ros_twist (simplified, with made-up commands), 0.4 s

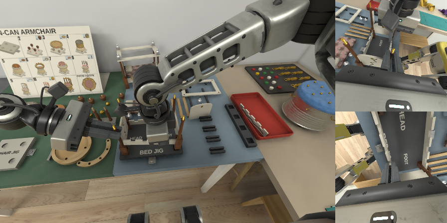R 323 -12 77, 0 -7 -100, 100 -1 0, 4. L 325 106 138, -1 -87 -50, -100 1 0, 8. Base. Head -6 49. Camera 117 -9 443, 66 -7 -75, -11 -99 0

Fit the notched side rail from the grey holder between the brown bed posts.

right_twist: {linear: {x: 0.001, y: 0.002, z: 0.000}, angular: {x: -0.06, y: 0.00, z: 0.00}}
right_gripper: {position: 0.000}
left_twist: {linear: {x: 0.000, y: 0.033, z: 0.018}, angular: {x: -0.08, y: 0.00, z: 0.00}}
left_gripper: {position: 0.000}
cmd_vel: {linear: {x: 0.000, y: 0.000}, angular: {z: 0.000}}
head: {pan: 0.00, tilt: 0.00}
